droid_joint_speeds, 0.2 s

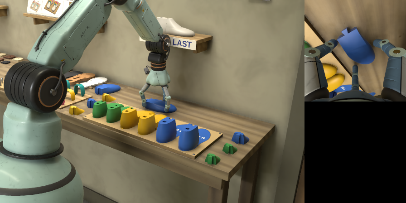R joints 0 34 89 -1 42 54, 549 4 28, 7 0 -100, 60 -80 5, 97, tips 0 -57 147, 49 28 146, -49 28 147. Torso joints 205. Base. Camera -596 -747 552, 77 53 -35, 57 -82 3

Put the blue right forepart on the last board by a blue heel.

[0.00, 0.09, 0.00, 0.00, -0.08, 0.00, 0.31, 0.000, 0.000, 0.000, 0.000, 0.000, 0.000, 0.000, 0.000, 0.000, 0.000, 0.000, 0.000, 0.00]
